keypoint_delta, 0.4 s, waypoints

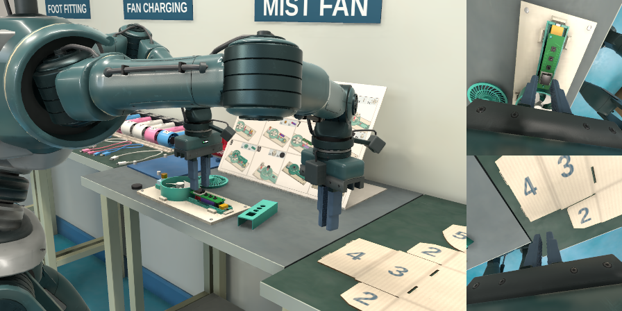R 165 354 827, 0 100 0, 52 0 -86, 10. L -82 397 1160, 0 100 0, -72 0 -70, 24. Base. Camera 452, 0 27 96, 100 0 0

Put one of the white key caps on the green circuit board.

R500500500 L453477639503500502496500496 B500500500
